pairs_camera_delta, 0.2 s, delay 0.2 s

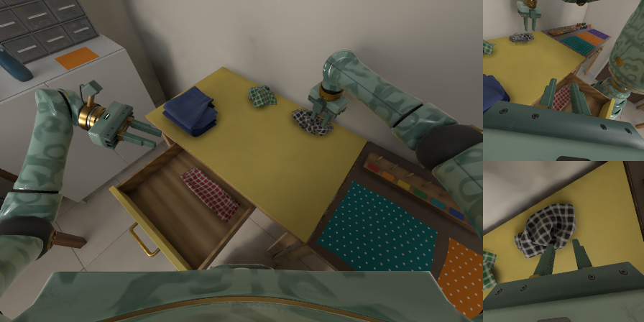R 282 -149 647, 14 43 89, 58 69 -43, 35. L -230 -60 472, 91 32 25, -14 83 -53, 28. Base. Head 0 58. Camera 1304, 0 -53 -85

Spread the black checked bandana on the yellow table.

R: position x=+0 y=+11 z=+17 rotation rx=+0.0 ry=-0.1 rz=-0.1 | L: position x=+0 y=+0 z=+0 rotation rx=+0.6 ry=+2.9 rz=-0.2 grip=-2
